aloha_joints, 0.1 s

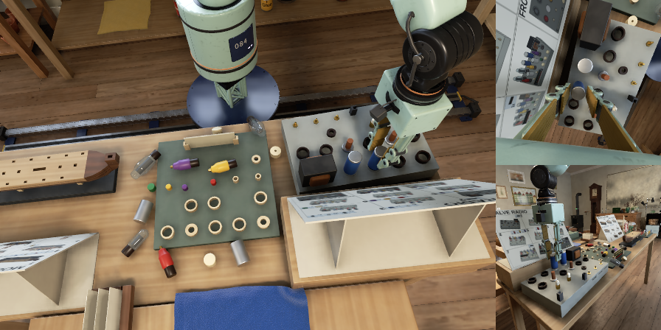R joints 10 40 93 -1 47 108, 844 -153 139, 0 -1 -100, -88 47 0, 44. Torso joints 11. Base. Camera 963 -644 880, -39 27 -88, 68 73 -8
[0.183, 0.704, 1.619, -0.009, 0.820, 1.884, 0.25, 0.011, 0.000, 0.000, 0.000]

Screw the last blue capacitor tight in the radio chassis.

[0.184, 0.704, 1.619, -0.009, 0.818, 1.538, 0.25, 0.011, 0.000, 0.000, 0.000]
